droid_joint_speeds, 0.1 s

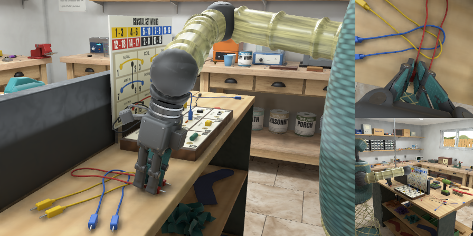R joints 98 7 81 123 -101 -82 103, 476 207 905, 23 5 -97, 24 -97 0, 11. Torso joints 604. Base. Camera 52 684 1219, 57 -77 -27, -80 -60 2

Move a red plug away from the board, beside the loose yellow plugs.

[0.02, 0.01, 0.01, 0.00, 0.03, 0.00, -0.01, 1.00, 0.001, 0.000, 0.000, 0.00]
